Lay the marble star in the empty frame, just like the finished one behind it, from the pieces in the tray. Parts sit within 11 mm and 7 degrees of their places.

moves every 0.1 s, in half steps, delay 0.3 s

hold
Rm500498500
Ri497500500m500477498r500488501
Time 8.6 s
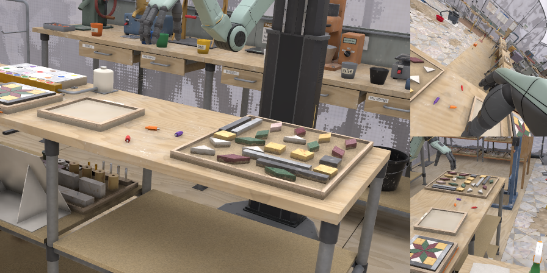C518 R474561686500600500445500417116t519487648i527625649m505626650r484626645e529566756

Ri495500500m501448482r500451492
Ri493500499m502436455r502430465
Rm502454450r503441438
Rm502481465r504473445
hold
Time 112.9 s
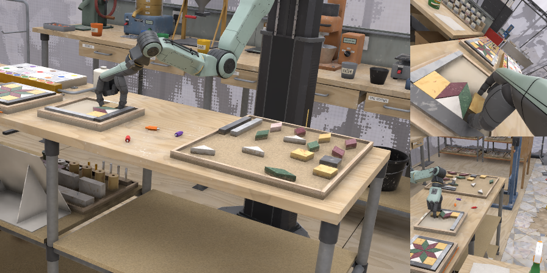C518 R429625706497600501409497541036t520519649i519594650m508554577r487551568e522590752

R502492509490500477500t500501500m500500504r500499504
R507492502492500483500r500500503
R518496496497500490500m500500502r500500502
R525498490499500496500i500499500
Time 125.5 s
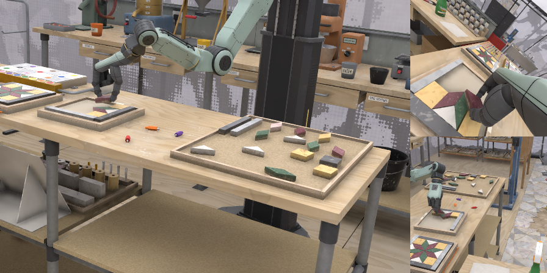C518 R425617704498600501406498534016t520532649i521580650m508554576r486551568e518588750

R496500501
hold
hold
hold
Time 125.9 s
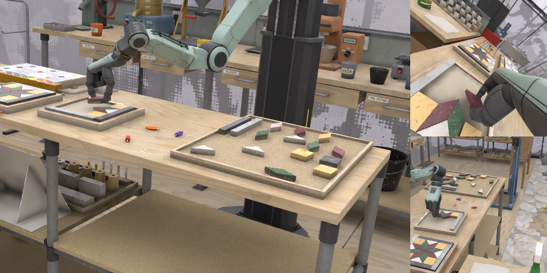C518 R418619708498600502411497545016t520532649i521580650m508554576r486551568e514585749

R500510500
R501520502
R501522502
R500518500
R500514500
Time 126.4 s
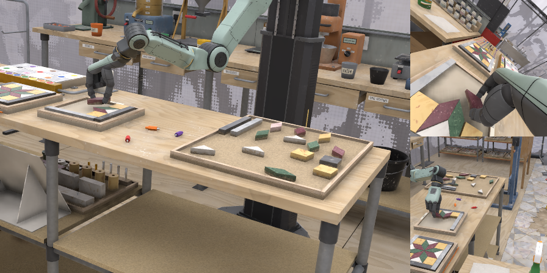C518 R418621708498600502411497545016t520532649i521580650m508554576r486551568e514585749

R500510500
R500506500
R501504502
hold
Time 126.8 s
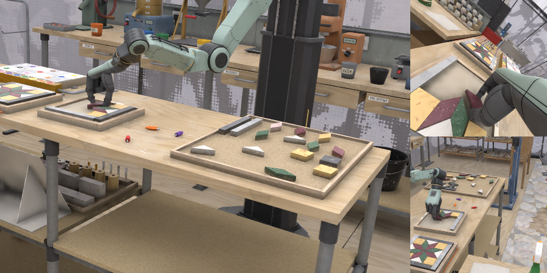C518 R418625708497600502411497545016t520532649i521580650m508554576r486551568e515585750

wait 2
Rt500511498i501489497
Rt500501500i500499500
Rt500499500i500501500
hold
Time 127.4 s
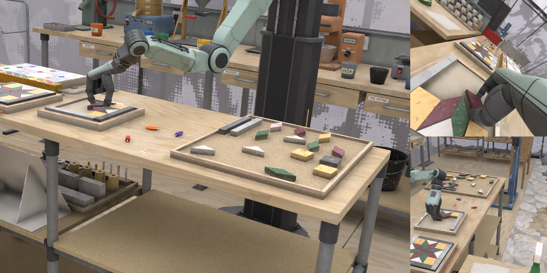C518 R418625708497600502410497544016t520532649i521580650m508554576r486551568e515586750

Rt500499500i500501500
hold
Rt500496500i499504500
Rt500495499
Rt500497500m500500502r500499502
Rt500499500m500499505r500498504
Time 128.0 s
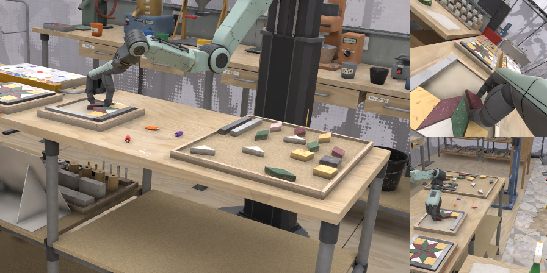C518 R418626708497600502411497545020t520529649i520583651m508554576r486551568e515586750

R499498498498500497500
R497494500494500489500
R496492501491500482500m500500502r500500502
R494492502490500477500m500500504r500500503
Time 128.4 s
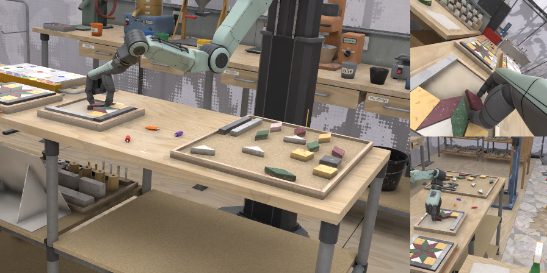C518 R418626708497600502411497545024t520526648i520586651m508553578r487550570e515586750

R494492502490500477500t499500500i500499499m500500506r500499505
R494492502490500480500m500500506r500499505
R500494500491500482500m500500503r500499504
R509494495493500488500m500500503r500500503
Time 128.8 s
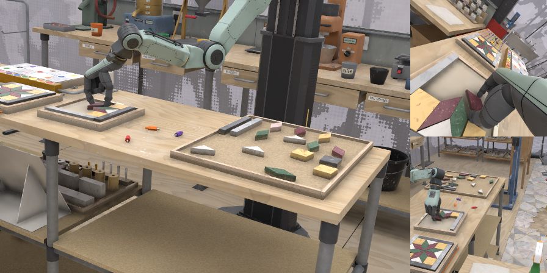C518 R418625708507600497411508544024t520526649i520586651m508552581r487549572e510582750

R517496492495500494500
R523498490
R521500491
R515500493
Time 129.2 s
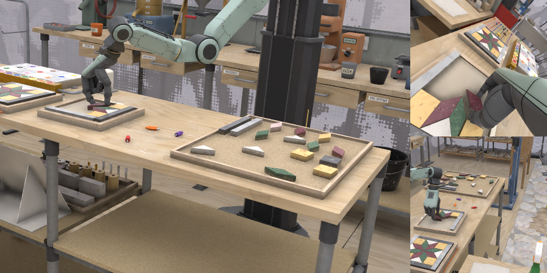C518 R418623708522597490413524543024t519526649i520586650m508552587r487548578e504579750

R509500495i500499500
R506500498
R502496499501500502500i500498500
R500488500504500505500
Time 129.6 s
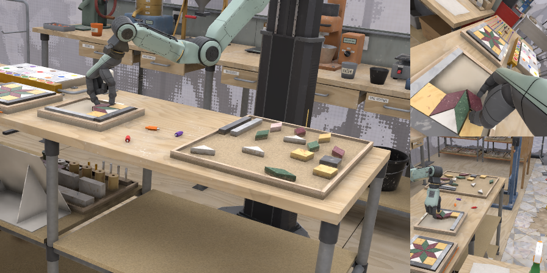C518 R423623706523597488414526543024t519526649i520586650m508552589r487549579e507580750

R500482500507500512500i500499500
R502480499510500520500
R505482496511500524500
R506484498511500524500
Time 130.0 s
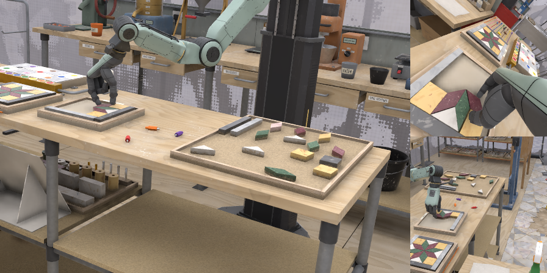C518 R423622706522597490413524543024t519526649i520585650m508552589r487549579e507581750

R506486498510500520500
R503490498508500514500
R502494499506500511500
hold
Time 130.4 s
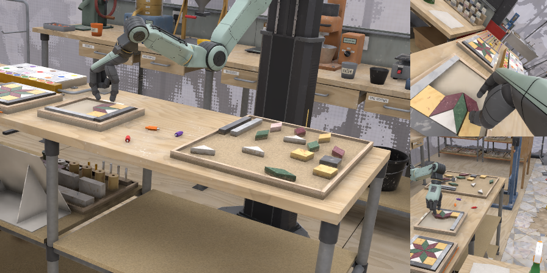C518 R423618706505600497411506545024t519526649i520585650m508552589r487549579e514584749

R500500500501500502500
hold
R500500500
hold
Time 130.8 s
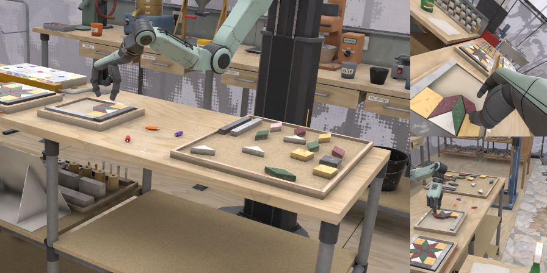C518 R423616706497600502411496545024t519526649i520585650m508552589r487549579e517586748

hold
Rt500499500i500503500m499500501
Rt500491502i500512502m499501511
Rt500477502i505526502m498516539
Rt500467500i505532500m497551556
Rt501473498i507525498m499567545
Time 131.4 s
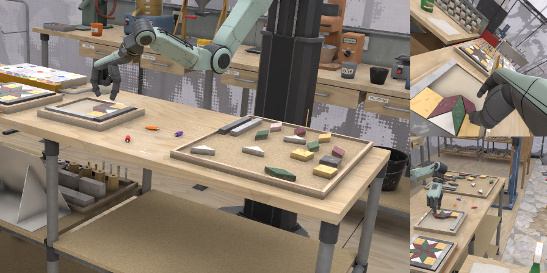C518 R423616706497600502411496545025t519526649i520587650m508552590r487549579e517586748

Rt500482497i507514497m502550519
Rm503526501
Rt500497499m502511499
hold
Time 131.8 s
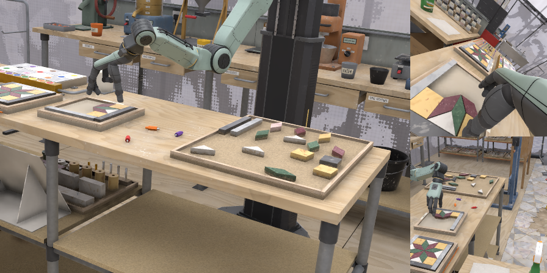C518 R423616706497600502411496545095t519494649i525620651m505597648r487549579e517586748

hold
hold
Rm500501500
Rt500505501i500497501m500499500
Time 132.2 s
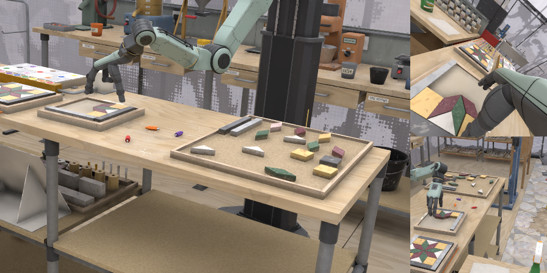C518 R423616706497600502411496545116t520487647i530625649m508625650r487549579e517586748

R512498493500494500500t500509501i500493501m500495500
R526494482500484500500t500511501i500490501m500491500
R545490470500474500500t500511500i500490500m500490500
R562486459500464500500t500510500i500491499m500489500
R574488452500458500500t500511500i500490499m500489500
R579490448500456500500t500511500i500490500m500489500
